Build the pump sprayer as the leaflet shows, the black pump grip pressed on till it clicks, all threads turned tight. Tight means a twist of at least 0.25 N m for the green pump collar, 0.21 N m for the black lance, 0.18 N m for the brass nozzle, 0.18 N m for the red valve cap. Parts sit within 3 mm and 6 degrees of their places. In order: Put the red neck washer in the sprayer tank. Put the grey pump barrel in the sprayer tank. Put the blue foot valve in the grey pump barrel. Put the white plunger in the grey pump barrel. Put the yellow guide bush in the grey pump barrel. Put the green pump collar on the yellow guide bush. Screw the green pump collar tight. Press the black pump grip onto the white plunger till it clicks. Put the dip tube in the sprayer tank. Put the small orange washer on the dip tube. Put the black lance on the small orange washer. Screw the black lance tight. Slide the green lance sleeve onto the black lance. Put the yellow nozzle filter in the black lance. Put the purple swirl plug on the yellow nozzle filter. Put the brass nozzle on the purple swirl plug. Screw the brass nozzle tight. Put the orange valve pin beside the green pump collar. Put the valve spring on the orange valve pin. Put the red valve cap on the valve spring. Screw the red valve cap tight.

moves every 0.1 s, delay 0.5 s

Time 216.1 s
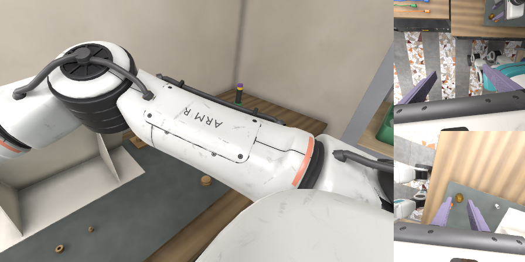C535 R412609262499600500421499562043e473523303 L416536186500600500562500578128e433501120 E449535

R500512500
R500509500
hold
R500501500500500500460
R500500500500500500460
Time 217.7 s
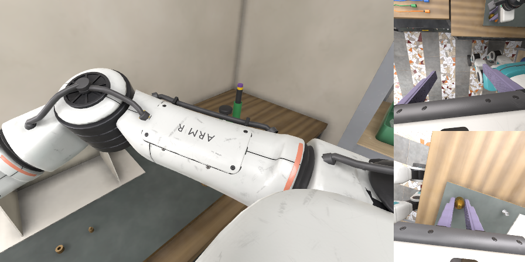C535 R413621262500600500421500562026e471530303 L416536186500600500562500578128e433501120 E449535

R528480546499507499500e534481537
R530481547500507499500
R530481547501507499500
R530481546501507499500
R531481546500507499500e542489526
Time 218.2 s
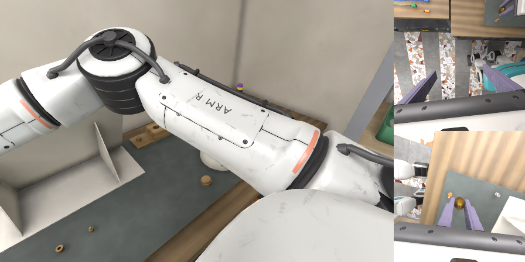C535 R419605274499600500425500566026e481518314 L416537186500600500562500578128e433501120 E449535

R532481545500507500500e544489523
R533481544500507500500e544493520
R533481544500507499500e544496517
R534481544500507499500e543498514
R535481543501507499500e543499511
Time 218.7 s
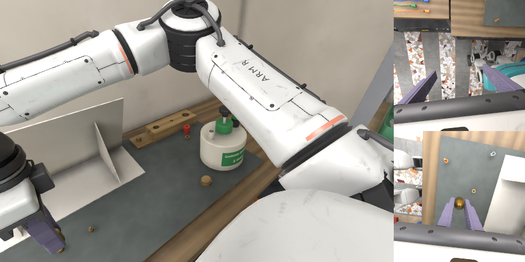C535 R436594300500600499435500576026e502511332 L416536186500600500562500578128e433501120 E449535

R535481542501507499500e542501509
R536481542501507499500e541504507
R536481541500507499500e540504504
R537481540500507499500e538505502
R538480540501507499500e536506500
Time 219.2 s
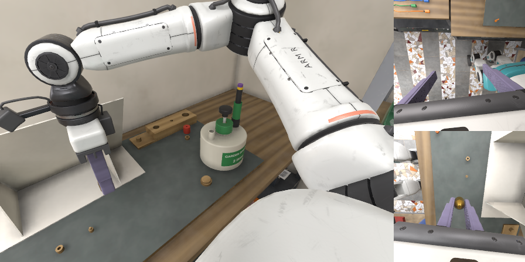C535 R452585321499600499444500583026e523509340 L416536186500600500562500578128e433501120 E449535

R538480540501507499500e533507499
R539481539500507500500e530508498
R539481539500507499500e527507497
R540481538501507499500e523507497
R540480537501508499500e520507497
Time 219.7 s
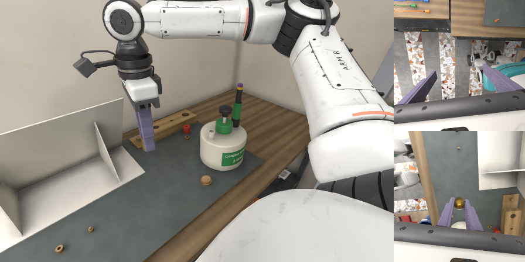C535 R472575343499600499456500590026e546511343 L416536186500600500562500578128e433501120 E449535

R541481536501508499500e517507497
R542481536501507499500e514504496
R542480536501507500500e512502496
R542480535500507500500
R542481533501506499500
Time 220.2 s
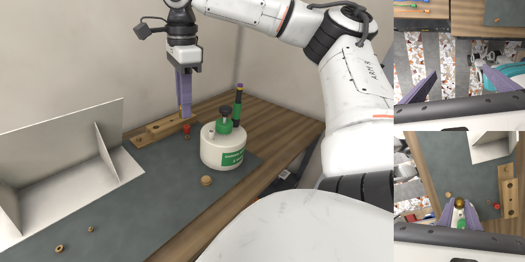C535 R494564364499600499468500595026e562516342 L416536186500600500562500578128e433501120 E449535

R539484531501506499500e502492496
R532489524501505499500e501490496
R523493518501504499500e500493497
R512497510
hold
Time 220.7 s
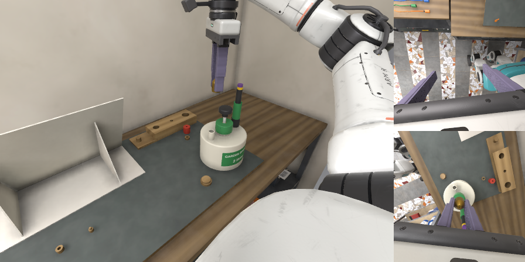C535 R517554383499600499481501598026e569518340 L416536186500600500562500578128e433501120 E449535

R499499501
hold
R501500500
R507501501
R513502502e508502497
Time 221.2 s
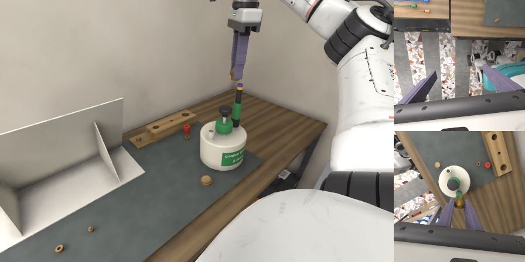C535 R530550393499600499488501599026e570515339 L416536186500600500562500578128e433500120 E449535

R512504501
R506505500
R501505500
R500505500
R500506500
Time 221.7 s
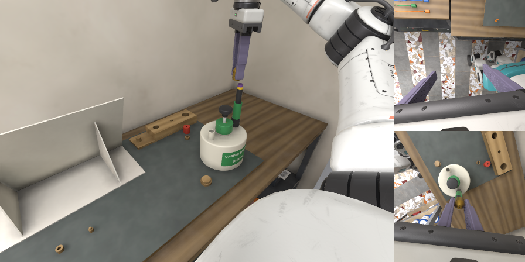C535 R532550393500600500488500599026e571516339 L416536186500600500562500578128e433500120 E449535

R500506500
R500507500
R500508500
R500507500
R500505500
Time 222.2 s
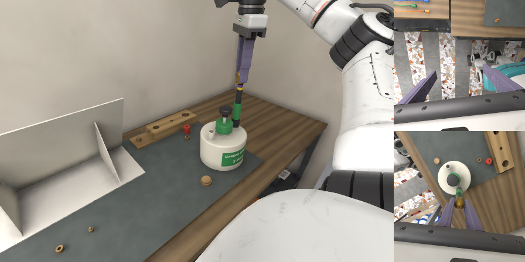C535 R534554394500600500488500599026e574518338 L416537186500600500562500578128e433501120 E449535

R500505500
R500507500
R500506500
R500503500
R500501500
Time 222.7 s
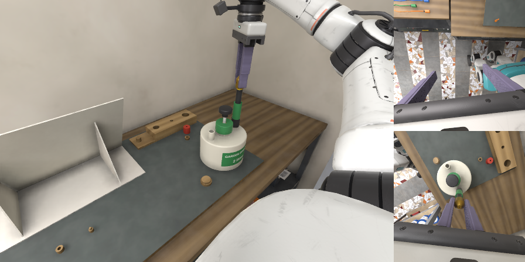C535 R534558394500600499488500599026e575520338 L416537186500600500562500578128e433501120 E449535

hold
hold
hold
hold
R500501500500508500500
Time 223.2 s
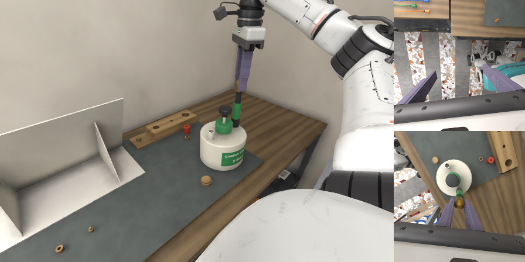C535 R534560394500600500488500599026e576522338 L415537186500600500562500578128e433501120 E449535

R500502500500519500500
R499502500500532500500
R499502501500544500500
R500502501499549500500
R500502501499550500500
R500502500499551499500
R500502500499551500500e500497499
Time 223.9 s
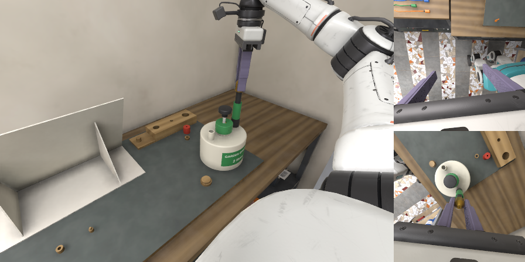C535 R534560394500600500515500599026e576522339 L415537186500600500562500578128e433501120 E449535

R500502501499550500500
R500502501499550500500
R500502501500551500500
R500502500500551500500
R500502501499550500500
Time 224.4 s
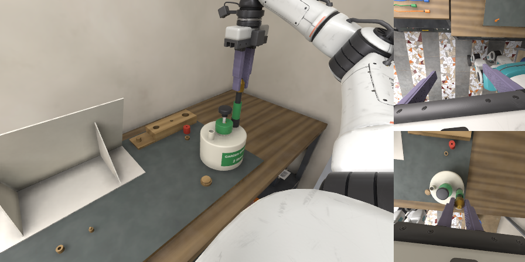C535 R534560393500600500583500555026e576523339 L415537186500600500562500578128e433501120 E449535

R500502501499550500500
R500502501499551500500
R501502500500551500500
R501502500500550500500
R501502501499550500500e500498500
